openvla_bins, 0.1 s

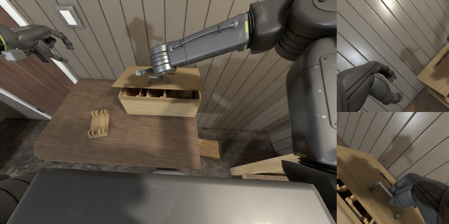R -40 -156 515, -1 42 91, -11 -90 42, 0, tips 13 34 104, 22 45 106, 5 42 104, -9 36 47, -18 35 43. L -336 -195 370, 10 13 99, -21 97 -11, 34, tips 13 -16 105, 20 -62 105, 6 -63 106, -8 -33 55, -18 -33 50. Base. Head 3 57. Camera 610, 0 -53 -85

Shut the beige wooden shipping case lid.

128 131 130 128 128 128 0 128 128 128 128 128 128 128 128 128 128 128 128 128 128 128 128 128 128 128 128 128 109 128 128 128 128 128 128 128 128 128 128 128 128 128 128 128 128 128 128 128 128
